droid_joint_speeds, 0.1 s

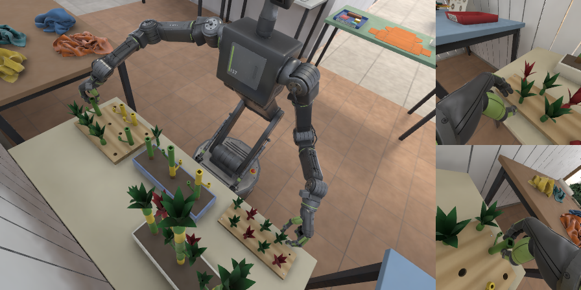R joints 57 66 -69 77 42 -67 81, 517 -557 95, 0 1 -100, 51 -86 0, 19, tips 15 30 124, 24 64 126, 6 63 125, -10 40 64, -21 39 58. L joints -17 19 39 102 38 -48 37, 385 516 33, 55 -31 -77, -51 -86 -1, 28, tips 15 -25 125, 24 -68 125, 6 -68 125, -10 -41 66, -21 -39 60. Torso joints 358. Base. Camera 801 367 872, -53 -31 -79, -64 76 13

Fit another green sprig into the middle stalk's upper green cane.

[0.00, 0.04, 0.01, 0.06, 0.01, -0.02, 0.00, 0.96, 0.000, 0.000, 0.000, -0.003, -0.006, -0.010, 0.000, 0.000, 0.000, 0.000, 0.000, -0.016, 0.000, 0.000, 0.000, 0.00, 0.00, 0.00, 0.00, 0.00, 0.00, 0.00, 0.70, 0.000, 0.000, 0.000, 0.000, 0.000, 0.000, 0.000, 0.000, 0.000, 0.000, 0.000, 0.000, 0.000, 0.000, 0.000, 0.000, 0.000, 0.000, 0.00]
